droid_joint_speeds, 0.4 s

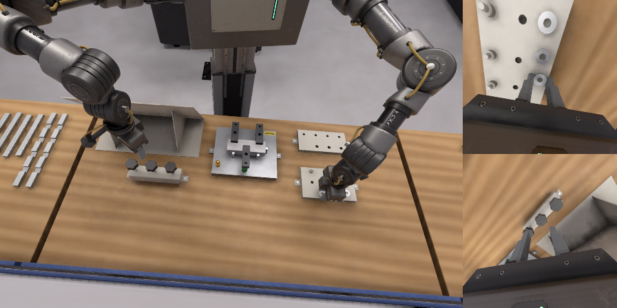R joints 108 54 -118 123 -73 2 -158, 430 -360 226, 0 0 -100, -71 -71 0, 40. L joints 83 23 -124 77 -53 2 45, 559 255 31, 0 0 -100, 98 -18 0, 25. Torso joints 879. Base. Camera 811 -139 857, -47 8 -88, 11 99 3

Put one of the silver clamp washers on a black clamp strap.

[-0.01, 0.00, 0.00, 0.00, 0.01, -0.01, 0.00, 0.64, 0.14, 0.04, 0.06, 0.36, -0.13, -0.10, 0.25, 1.00, 0.004, 0.000, 0.000, 0.000]
